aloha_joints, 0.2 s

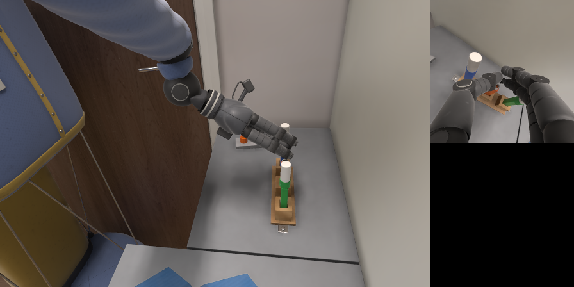R joints 113 8 -119 122 -71 -48 -105, 769 98 149, 81 13 -57, 43 -79 44, 0, tips 0 -11 176, 15 7 177, -15 15 179. Torso joints 610. Camera 821 -468 590, -29 74 -60, 95 30 -9
[1.970, 0.131, -2.073, 2.124, -1.234, -0.833, -1.840, 0.00, 0.000, -0.011, 0.176, 0.015, 0.007, 0.177, -0.015, 0.015, 0.179, 0.610]

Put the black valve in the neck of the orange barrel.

[1.972, 0.104, -2.083, 2.120, -1.269, -0.827, -1.817, 0.00, 0.000, -0.007, 0.174, 0.015, 0.007, 0.176, -0.015, 0.008, 0.176, 0.610]
